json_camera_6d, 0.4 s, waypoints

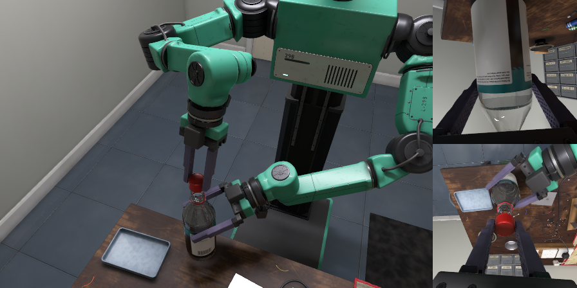R -39 73 657, -13 85 51, 86 36 -37, 33. L -55 178 752, -90 42 5, 27 67 -69, 80. Camera 1540, 0 -72 -70
{"right": {"position": [-0.039, 0.073, 0.657], "rotation": [0.497, -0.391, 0.775, 0.858, 0.356, -0.370], "gripper": 0.033}, "left": {"position": [-0.055, 0.178, 0.752], "rotation": [0.328, 0.606, 0.725, 0.275, 0.673, -0.687], "gripper": 0.080}}

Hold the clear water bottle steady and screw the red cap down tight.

{"right": {"position": [-0.038, 0.074, 0.657], "rotation": [0.497, -0.397, 0.771, 0.858, 0.360, -0.367], "gripper": 0.023}, "left": {"position": [-0.055, 0.179, 0.752], "rotation": [0.327, 0.605, 0.726, 0.275, 0.674, -0.686], "gripper": 0.040}}
